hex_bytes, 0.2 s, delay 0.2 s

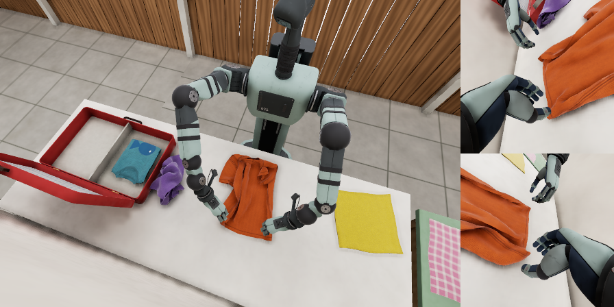R -47 988 276, 1 100 0, 69 -1 -72, 39, tips 12 14 104, 18 66 105, 3 66 105, -11 66 102. L 162 999 213, 0 100 0, 98 0 17, 25, tips 13 -21 104, 18 -58 105, 3 -58 105, -11 -58 102. Base. Camera 1082, 0 87 48, 100 0 0

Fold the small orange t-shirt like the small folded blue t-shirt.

7DF86D83E80580866A82E8008008008008008008008008008008008007C87DC85C7F980296DB0B800800800800800800800800800800800800800800800
